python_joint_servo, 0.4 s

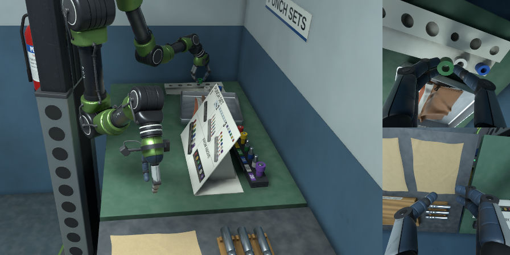R joints 44 -7 138 -16 -94 -162, 307 -477 1099, 0 0 -100, -37 93 0, 34, tips 0 -26 146, 12 25 147, -12 25 147. L joints 61 17 74 25 -60 138, 379 683 898, -1 0 -100, 90 44 -1, 23, tips 0 21 145, 12 -20 147, -12 -19 146. Torso joints 759. Base. Camera 453 -1310 1798, -5 85 -52, 100 8 4
right.servo_j([0.764, -0.116, 2.410, -0.271, -1.637, -2.827])
right.gripper.move(0.034)
right.move_thumb(0.000, -0.026, 0.146)
right.move_index(0.012, 0.025, 0.147)
right.move_middle(-0.012, 0.025, 0.147)
left.servo_j([1.070, 0.301, 1.291, 0.443, -1.039, 2.406])
left.gripper.move(0.023)
left.move_thumb(0.000, 0.021, 0.145)
left.move_index(0.012, -0.020, 0.147)
left.move_middle(-0.012, -0.019, 0.146)
torso.move(0.759)
base.move(0.000, 0.000, 0.000)

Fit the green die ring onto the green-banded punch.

right.move_middle(-0.012, 0.026, 0.147)
left.servo_j([1.019, 0.266, 1.415, 0.477, -1.166, 2.356])
left.gripper.move(0.008)
left.move_thumb(0.000, 0.011, 0.142)
left.move_index(0.012, -0.010, 0.144)
left.move_middle(-0.012, -0.011, 0.144)
